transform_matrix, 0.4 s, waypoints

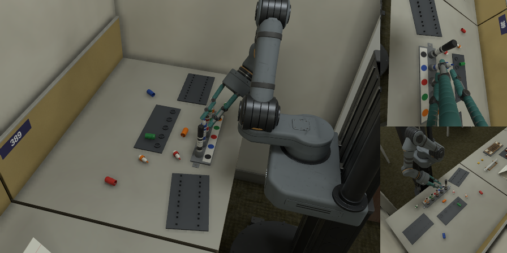R 381 -123 866, 46 53 -71, 43 56 70, 35. Base. Camera 223 851 1705, 17 -73 -66, -97 -26 3
matrix: -0.775 0.434 0.459 0.381 0.631 0.563 0.533 -0.123 -0.028 0.703 -0.710 0.866; gripper: 0.035
base: 0.000 0.000 0.000

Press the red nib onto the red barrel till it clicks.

matrix: -0.851 0.298 0.433 0.408 0.464 0.812 0.353 -0.114 -0.246 0.502 -0.829 0.912; gripper: 0.032
